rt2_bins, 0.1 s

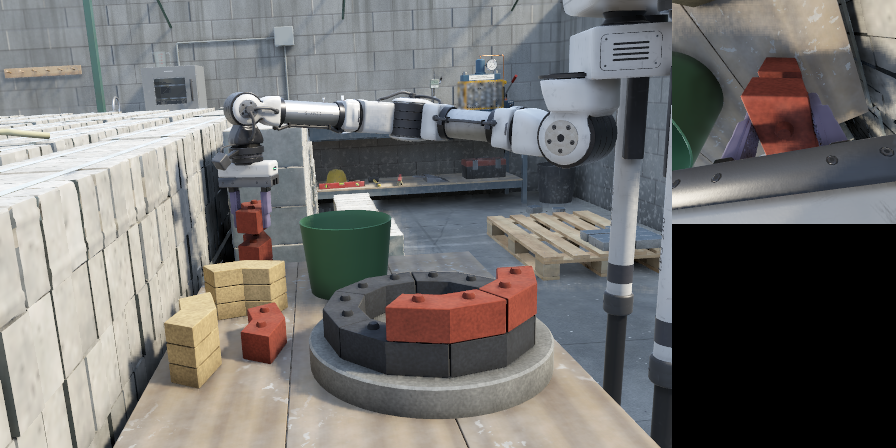R 856 -12 134, 0 1 -100, 100 -5 0, 50. Base. Camera 455 1151 389, 19 -96 -22, -98 -18 -5

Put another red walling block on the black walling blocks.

0 122 137 136 128 127 113 169 128 128 128
